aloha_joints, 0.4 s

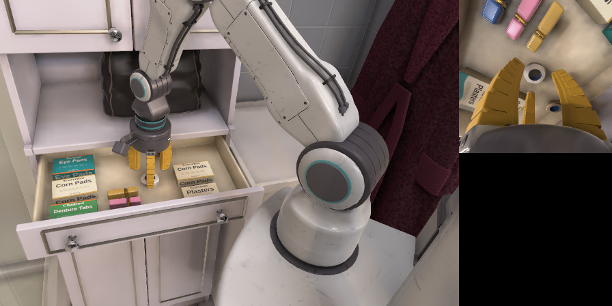R joints 11 46 112 18 72, 461 -77 820, 5 -1 -100, 99 12 5, 57. Torso joints 492. Camera 64 442 1395, 29 -74 -61, -89 -44 11
[0.191, 0.809, 1.962, 0.320, 1.262, 0.56, 0.492]

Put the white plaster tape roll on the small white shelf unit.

[0.187, 0.865, 1.957, 0.269, 1.266, 0.55, 0.492]
